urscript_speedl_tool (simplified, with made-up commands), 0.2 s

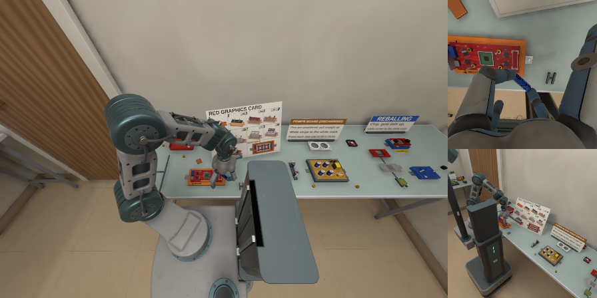R 2 658 353, 0 100 0, 75 0 -66, 39, tips 0 -31 159, 129 0 133, 0 28 158, -77 0 158. Base. Head -90 52. Camera 746, 0 79 62, 100 0 0

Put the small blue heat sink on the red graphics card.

speedl(in_tool([0.015, -0.059, 0.023, 0.00, 0.00, 1.36]), a=5)
rq_move(216)
set_thumb([0.000, 0.000, 0.000])
set_index([0.000, 0.000, 0.000])
set_middle([0.000, 0.000, 0.000])
set_ring([0.000, 0.000, 0.000])
set_base([0.000, 0.000, 0.00])
set_head([0.00, 0.00])
